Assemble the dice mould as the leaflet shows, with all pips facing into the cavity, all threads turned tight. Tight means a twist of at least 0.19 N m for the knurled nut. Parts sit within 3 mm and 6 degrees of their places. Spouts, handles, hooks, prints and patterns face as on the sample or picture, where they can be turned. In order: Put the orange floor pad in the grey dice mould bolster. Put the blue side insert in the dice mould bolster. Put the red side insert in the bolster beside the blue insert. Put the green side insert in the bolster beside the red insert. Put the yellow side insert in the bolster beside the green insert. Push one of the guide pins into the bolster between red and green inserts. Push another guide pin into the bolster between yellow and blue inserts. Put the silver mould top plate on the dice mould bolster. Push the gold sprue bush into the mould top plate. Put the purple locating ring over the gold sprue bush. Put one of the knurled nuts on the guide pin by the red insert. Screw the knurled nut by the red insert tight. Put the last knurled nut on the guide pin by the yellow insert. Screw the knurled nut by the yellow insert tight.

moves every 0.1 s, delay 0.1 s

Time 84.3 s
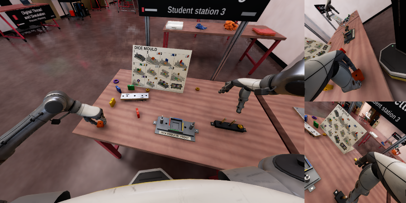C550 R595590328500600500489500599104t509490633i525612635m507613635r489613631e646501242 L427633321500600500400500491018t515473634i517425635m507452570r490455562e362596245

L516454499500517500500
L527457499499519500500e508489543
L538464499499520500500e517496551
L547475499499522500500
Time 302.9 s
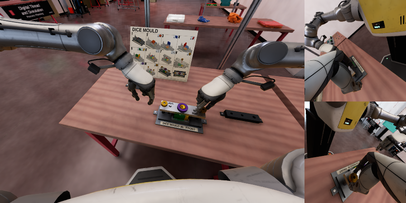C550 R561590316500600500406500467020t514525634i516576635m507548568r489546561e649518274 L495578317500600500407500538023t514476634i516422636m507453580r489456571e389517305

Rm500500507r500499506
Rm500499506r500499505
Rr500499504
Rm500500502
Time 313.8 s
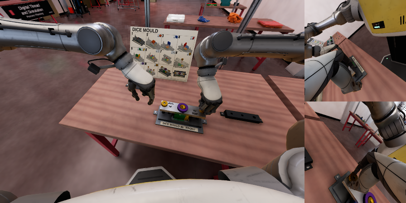C550 R561591316500600499516499401013t515530634i516570635m507548569r489545561e631528309 L495578317500600500407500538023t514476634i516422636m507453580r489456571e390517305

Rt501513497r500502499
Rt501513497
R499499499500507500500t501513497
R499499499500519500500t501513497
R500499499501528500500t501513497
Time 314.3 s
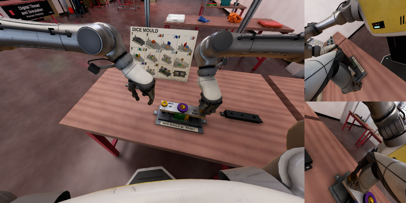C550 R561591316500600499509499400013t515530634i516570635m507549568r489547560e633528307 L495578317500600500407500538023t514476634i516422636m507453580r489456571e390517305

R500499499501532500500t501513497
R500499499500532500500t501513497
R499499499500533500500t501513497
R499499499500532501500t501513497
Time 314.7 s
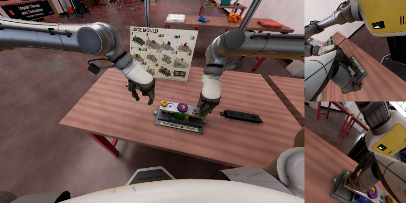C550 R561591316500600499470499405013t515530634i516570635m507549568r489547560e639527300 L495578317500600500407500538023t514476634i516422636m507453580r489456571e390517305

R499499499500532501500t501513497
R500499499500532500500t501513497
R500499499501526500500t501513497
Rt501513497
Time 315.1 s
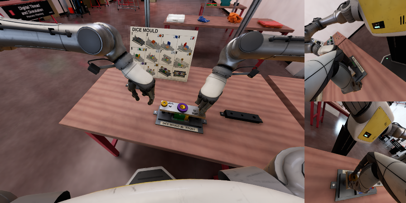C550 R561591316500600499427499432013t515530634i516570635m507549568r489547560e646524286 L495578317500600500407500538023t514476634i516422636m507453580r489456571e389517305

Rt501512497
R499499499500500500500t501512497
Rt501512497
Rt501512497
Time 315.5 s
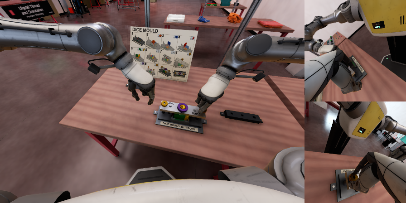C550 R561591316500600499422499437013t515530634i516570635m507549568r489547560e647524285 L495578317500600500407500538023t514476634i516422636m507453580r489456571e390517305

Rt501506499i501493499
Rt500501500i500499500
Rt500499500i500501500
hold
Rt500499500i500501500
Rt500499500
Rt499496500i500504500
hold
Rt500498500m500499503r500499503
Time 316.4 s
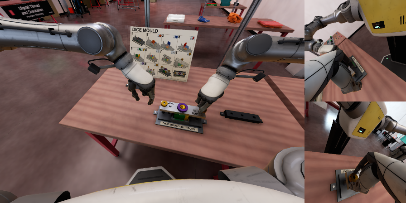C550 R561590316500600500422499437018t515527634i516573636m507549568r489547560e646524285 L495578317500600500407500538023t514476634i516422636m507453580r489456571e389517305

Rm500498507r500499505
Rm500498508r500499506
Rm499500507r500499506
Rm499500505r500499505
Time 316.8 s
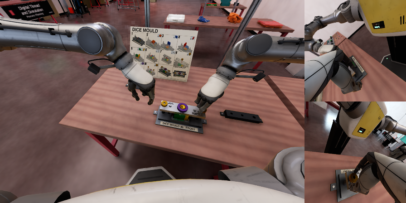C550 R561591316500600500422499437020t514525634i516576636m507546575r489546566e646524285 L495578317500600500407500538023t514476634i516422636m507453580r489456571e389517305

Rr500498504
Rm500500502
hold
R499499499500493500500
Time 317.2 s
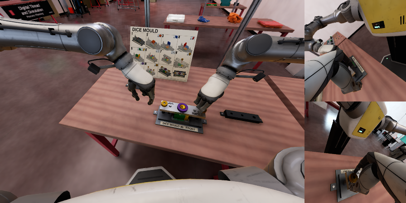C550 R561591316500600500422499437020t514525634i516577636m507546579r489543571e646524285 L495578317500600500407500538023t514476634i516422636m507453580r489456571e389517305

R499499499500481500500
R499500499500472500500
R499500500500468499500
R499499499500468499500
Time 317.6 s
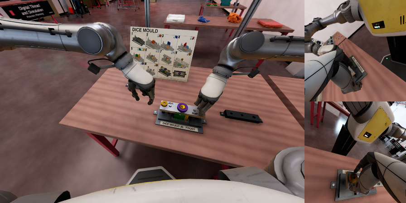C550 R561591316499600499444499417020t514525634i516577636m507547579r489543571e642527294 L495578317500600500407500538023t514476634i516422636m507453580r489456571e389517305

R499498499500468499500
R499499499500468500500
R499499499500468500500
R499499499500468499500
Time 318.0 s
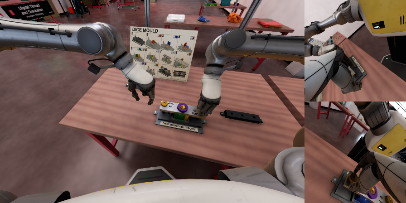C550 R561591316499600499487499401020t514525634i516577636m507547579r489543571e636531305 L495578317500600500407500538023t514476634i516422636m507453580r489456571e390517305

R499499499501475499500
R499499499500487499500
hold
hold
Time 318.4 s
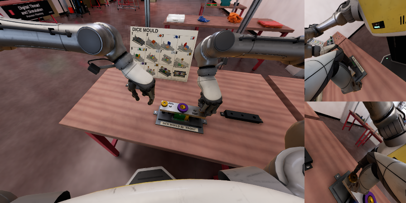C550 R561590316500600499516499401020t514525634i516577636m507547579r489543571e632532310 L495578317500600500407500538023t514476634i516422636m507453580r489456571e390517305

hold
R499500499
hold
hold
